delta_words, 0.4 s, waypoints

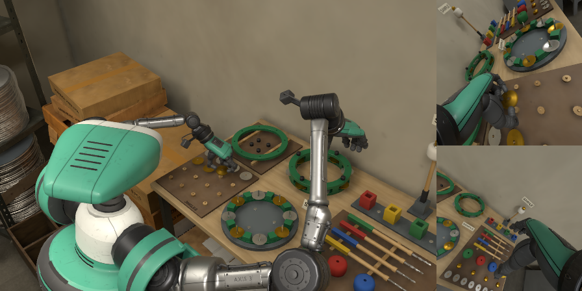R 239 690 856, 0 100 0, 73 0 68, 96, tips 15 -12 123, 21 106 124, 4 106 125, -13 107 122, -28 104 102. L -53 1053 1246, 0 100 1, -92 0 38, 22, tips 16 -21 106, 16 -73 108, 6 -44 68, -9 -41 61, -21 -41 55. Base. Camera 1107, -4 60 80, 100 6 0

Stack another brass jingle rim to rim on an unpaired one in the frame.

R right 0 L right 35 up 11 near 84 tipaway 0 close 3t500499499i500503499m500500501r500500500l500500500
